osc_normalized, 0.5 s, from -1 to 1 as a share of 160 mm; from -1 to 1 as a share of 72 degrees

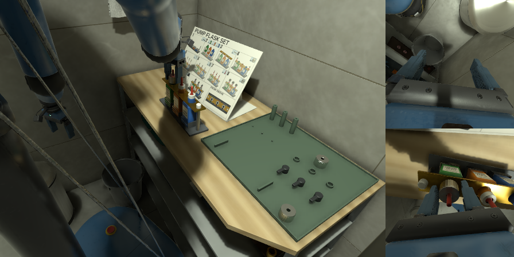R 527 169 855, 0 0 -100, 2 -100 0, 47. L 144 510 607, 0 0 -100, -30 95 0, 94. Base. Camera -111 -480 1290, 61 51 -61, 66 -75 2

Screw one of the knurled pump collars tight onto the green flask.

[0.000, 0.000, 0.000, 0.000, 0.000, 0.000, 0.40, 0.000, 0.000, 0.000, 0.000, 0.000, 0.000, -1.00, 0.000, 0.000, 0.000]
